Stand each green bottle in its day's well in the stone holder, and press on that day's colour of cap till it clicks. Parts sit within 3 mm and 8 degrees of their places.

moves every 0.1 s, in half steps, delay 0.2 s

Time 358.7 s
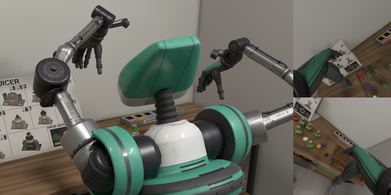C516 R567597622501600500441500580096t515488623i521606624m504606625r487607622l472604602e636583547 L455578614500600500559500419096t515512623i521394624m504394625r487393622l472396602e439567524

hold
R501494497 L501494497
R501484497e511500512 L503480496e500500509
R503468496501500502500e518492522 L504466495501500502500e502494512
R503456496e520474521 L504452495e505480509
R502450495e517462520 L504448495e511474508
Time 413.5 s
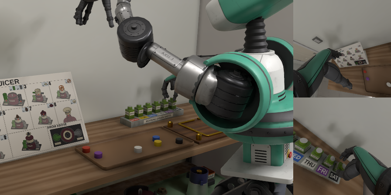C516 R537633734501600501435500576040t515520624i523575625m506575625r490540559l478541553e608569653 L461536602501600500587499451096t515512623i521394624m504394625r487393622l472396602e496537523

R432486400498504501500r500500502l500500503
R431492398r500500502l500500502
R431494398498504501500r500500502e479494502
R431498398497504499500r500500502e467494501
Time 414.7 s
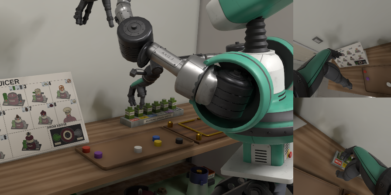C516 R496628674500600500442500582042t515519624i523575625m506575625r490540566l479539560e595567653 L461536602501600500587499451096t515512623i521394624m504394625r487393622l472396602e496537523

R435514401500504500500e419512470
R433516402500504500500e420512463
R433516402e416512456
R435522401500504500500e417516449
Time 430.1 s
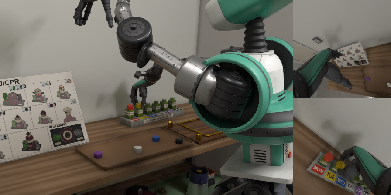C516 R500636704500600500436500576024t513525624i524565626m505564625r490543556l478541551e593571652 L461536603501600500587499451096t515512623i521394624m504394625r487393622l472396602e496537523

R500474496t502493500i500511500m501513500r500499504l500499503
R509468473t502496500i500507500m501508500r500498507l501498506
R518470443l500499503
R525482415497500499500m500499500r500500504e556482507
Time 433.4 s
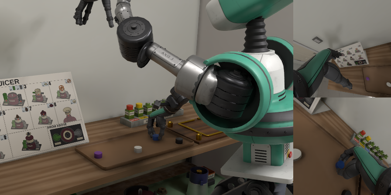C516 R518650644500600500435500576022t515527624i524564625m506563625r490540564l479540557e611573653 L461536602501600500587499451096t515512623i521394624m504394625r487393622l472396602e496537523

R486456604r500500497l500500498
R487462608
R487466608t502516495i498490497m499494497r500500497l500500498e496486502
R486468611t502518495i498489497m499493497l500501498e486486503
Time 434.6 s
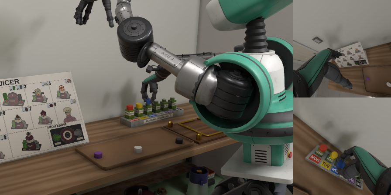C516 R511630706501600499435501576021t515528624i524564625m506563625r490541557l478542551e604567653 L461536602501600500587499451096t515512623i521394624m504394625r487393622l472396602e496537523

R499502507
hold
hold
hold
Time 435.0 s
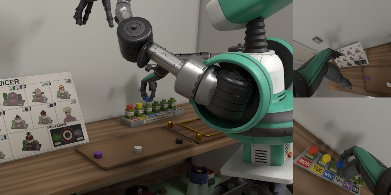C516 R511630713500600499435501576021t515528624i524564625m506563625r490543556l478542551e600568653 L461536602501600500587499451096t515512623i521394624m504394625r487393622l472396602e496537523

hold
R500504500
R500510500
R498516501
R500518500t503523493i498486496m500490496
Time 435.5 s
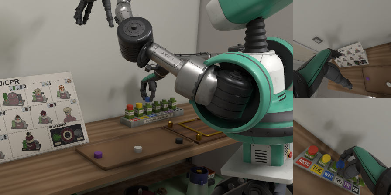C516 R510631713500600500435500576021t515528624i524564625m506563625r490543556l478542551e600569653 L461536602501600500587499451096t515512623i521394624m504394625r487393622l472396602e496537523

R499520498t504534486i497481493m499485493
R500520500t505535485i497480493m499484493
R500520500t505536484i496479492m499483492e493500499
R500520500
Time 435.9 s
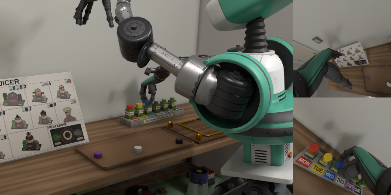C516 R510635713500600500435501576020t514528624i524564626m505563625r490543556l478542551e599570653 L461536602501600500587499451096t515512623i521394624m504394625r487393622l472396602e496537523

R500526500
R500532500
R501536502
R501538502
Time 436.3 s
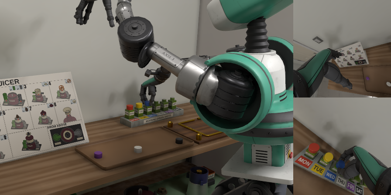C516 R510636713499600500435499576020t514528624i524564625m504562624r490543556l478542551e598570653 L462535601501600500587500451096t515512623i521394624m504394625r487393622l472396602e496537523

hold
hold
hold
R503516501t502519494i499490497m501492497
R504498500t500501500i500500501m500499500
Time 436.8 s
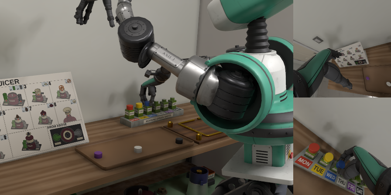C516 R510636713499600501435499576020t514528624i523563625m504562624r490543556l478542551e597570653 L462535601501600500587500451096t515512623i521394624m504394625r487393622l472396602e496537523

R503496501t500499500i500501500m500501500
Rt500499500i499501500m499501500
Rt500499499i500502499m500502499
R501496497t500498500i500502500m500502500
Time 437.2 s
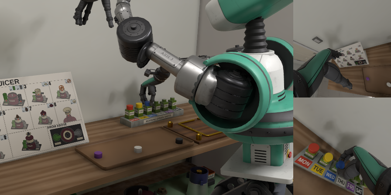C516 R510636713500600500435500576024t514525624i524565626m504563624r490543556l478542551e598570653 L461536603501600500587499451096t515512623i521394624m504394625r487393622l472396602e496537523

R499484498t501493500i500509500m501509500r500499504l500498502
R499470494i500509500m501510501l500499502
R497462472i500506500m502508501r500498507l501498505
R496464444t500499501l500500504
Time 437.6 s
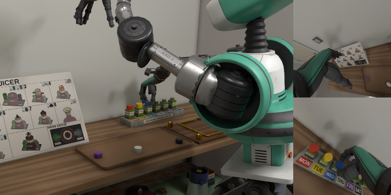C516 R510634713500600500435500576034t514521624i524571625m504569624r490542558l478541552e598569653 L461536602501600500587499451096t515512623i521394624m504394625r487393622l472396602e496537523

R494476415r500501503l500499502
R492488398r500500502l500500502
R489502388r500500502e519492501
R489508388r500499502e512492501
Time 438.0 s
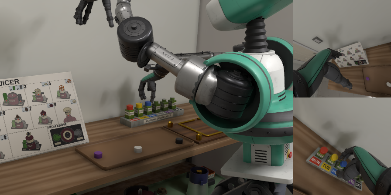C516 R509628700500600500435500576042t515518625i524575625m506575625r490541563l478540556e604567653 L461536602501600500587499451096t515512623i521394624m504394625r487393622l472396602e496537523

R489512388l500500502
R491514387497500499500
R491516387r500500501
R490518390l501499501
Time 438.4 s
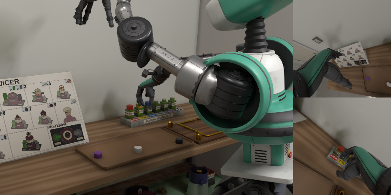C516 R507629677500600501436499577041t515518625i524575625m506575625r490540565l478540559e607566654 L461536602501600500587499451096t515512623i521394624m504394625r487393622l472396602e496537523

R490520390
R491522392e465506498
R491522392
R489522393
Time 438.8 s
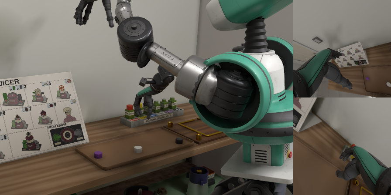C516 R505633655500600501436500577041t515518625i524575625m506575625r490540566l479539560e604568653 L461536602501600500587499451096t515512623i521394624m504394625r487393622l472396602e496537523

R491524392
R489526393e442518488
R491530396e437518483
R491530405
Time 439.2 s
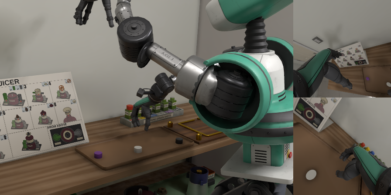C516 R502638633500600501436499577041t515518625i524575625m506575625r490540566l479539560e595571652 L461536602501600500587499451096t515512623i521394624m504394625r487393622l472396602e497537523

R495528430
R496522457
R499512480
hold
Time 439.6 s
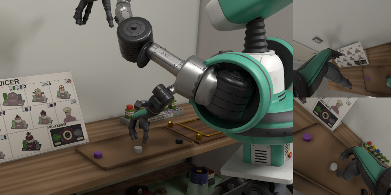C516 R501644616500600501436499577041t515518625i524575625m506575625r490540566l479539560e583575648 L461536602501600500587499451096t515512623i521394624m504394625r487393622l472396602e496537523

R500500500
R500500500
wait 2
R499512498t501504500i500499500m500499500
R497524495t501509498i500496499m500497499r500500498l500501498
R497532495t500506500i500495500m500495500r499500500l500500499
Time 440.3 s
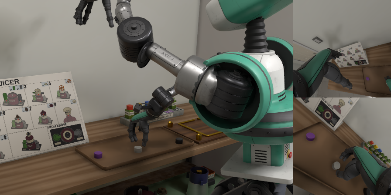C516 R501645614500600500436500577041t515518625i524575625m506575625r490540566l479539560e581577648 L461536602501600500587499451096t515512623i521394624m504394625r487393622l472396602e496537523

R499530498t500508500i500491500m500490500
R500520500t500508501i500489501m500489501r500500501l500500501
Rt500504499i500498499m500498499
Rt501511496i499498498m500498498r500500497l500500498
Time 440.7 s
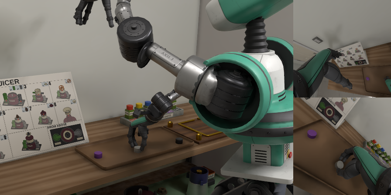C516 R500651614500600501436500577028t515526624i524569625m506569625r490540566l479539559e580579646 L461536602501600500587499451096t515512623i521394624m504394625r487393622l472396602e496537523

R502502499t502519493i499495497m500495496l501500497
R502490504t502518494i499492498m500493497r500500497
R503478514i499490498m500491497r500500497l501501497e511482508
R508468541e530472518
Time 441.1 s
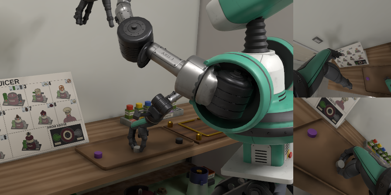C516 R500651613500600501436500577023t515529623i524568625m506567625r490540564l479539558e580580646 L461536602501600500587499451096t515512623i521394624m504394625r487393622l472396602e496537523

R513464572r500500497l500500498e554468526
R519466596r500500497l500500498e568470526
R521464609
R522470612r500501497l500501498
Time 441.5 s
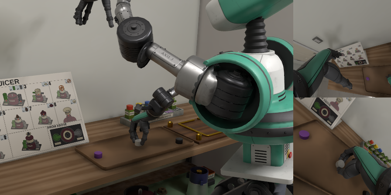C516 R502646621500600500436500577022t516530623i524567625m506567624r490540561l479540555e586575649 L461536602501600500587499451096t515512623i521394624m504394625r487393622l472396602e496537523

R521470613
R519472614
R521472613t501516495r500501499l500501499
R522474615e544480502
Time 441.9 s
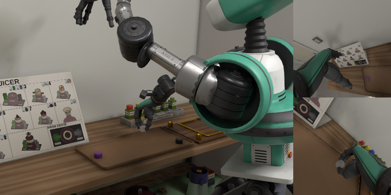C516 R505640641500600500436500576022t516530623i524567625m506567624r490541558l478540552e601570653 L461536602501600500587499451096t515512623i521394624m504394625r487393622l472396602e496537523

R522476615
R522476615r499501499
R522478615
R522480615
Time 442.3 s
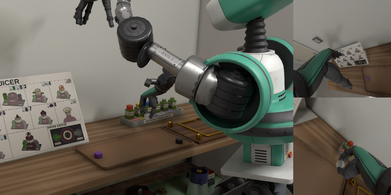C516 R510634668500600500435500576022t515530623i524567625m506567624r490542557l478542551e610567653 L461536602501600500587499451096t515512623i521394624m504394625r487393622l472396602e496537523

R520480616503500501500
R522482617
R522484617
R522490615e470496502
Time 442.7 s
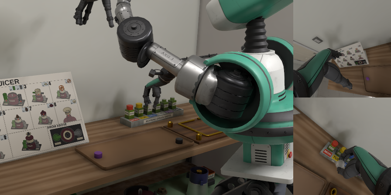C516 R515630692500600500435501576022t515530623i524567625m506567624r489542556l478542551e613566653 L461536602501600500587499451096t515512623i521394624m504394625r487393622l472396602e496537523

R520496607
R516504582
R510514549
R502512521
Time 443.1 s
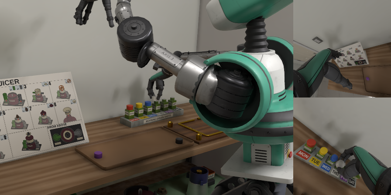C516 R519628712500600499435501576022t515530623i524567625m506567624r489542556l478542551e607566654 L461536602501600500587499451096t515512623i521394624m504394625r487393622l472396602e496537523

hold
R500500500502502499500
R502498499
hold
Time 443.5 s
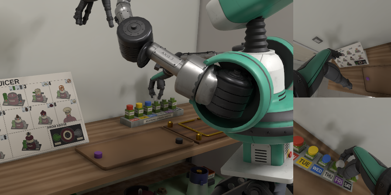C516 R521630722500600499435500576022t515530623i524567625m506567624r489542556l478542551e604567653 L461536602501600500587499451096t515512623i521394624m504394625r487393622l472396602e496537523

hold
hold
R501504497
R500510496
R500514496
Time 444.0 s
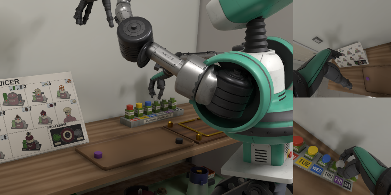C516 R521630722500600500436500577022t515530623i524567625m506567624r489542556l478542551e604567653 L461536602501600500587499451096t515512623i521394624m504394625r487393622l472396602e496537523

R499516498t502519494i498488497m500490497r500501500
R500516500t503530488i497483494m499485494
R502518499t504532486i497482493m499484493
R500518500t504533486i497481493m499483493
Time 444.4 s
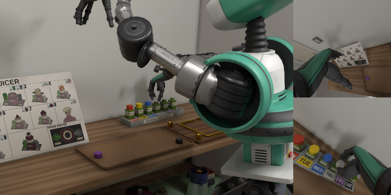C516 R521633721500600500436500577022t515530623i524567625m506567625r489542556l478542551e604568653 L461536602501600500587499451096t515512623i521394624m504394625r487393622l472396602e496537523

R500520500t503531487i498483494m500486494
R500524500t502525491i498486496m500489496r500500499l500500499
R500530500t503529488i497485495m500487495
R500534500t504533486i497484495m500486495
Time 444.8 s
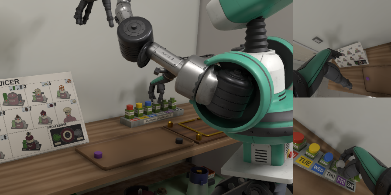C516 R521635721500600500436500577020t515530624i524565624m505565624r490543556l478542551e603569653 L461536602501600500587499451096t515512623i521394624m504394625r487393622l472396602e496537523

R500536500t505535485m500485494
R501536502
hold
hold
